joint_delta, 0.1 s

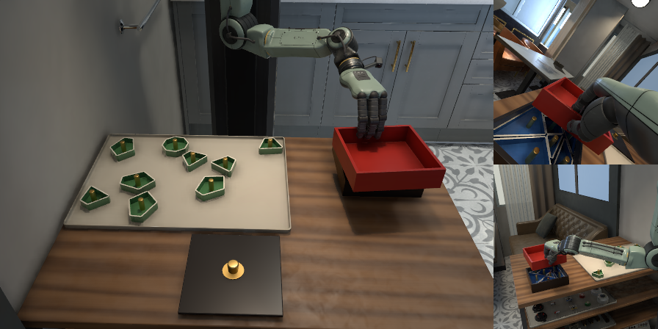R joints -65 -2 104 -50 -58 56, 433 419 122, 44 15 -88, 84 28 47, 3, tips 20 42 148, 29 64 150, 5 63 149, -16 62 145. Torso joints 726. Camera 1348 238 707, -78 -12 -62, -15 99 0

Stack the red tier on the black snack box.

R412499506441404573497t502530487i497480491m501494497r501496498
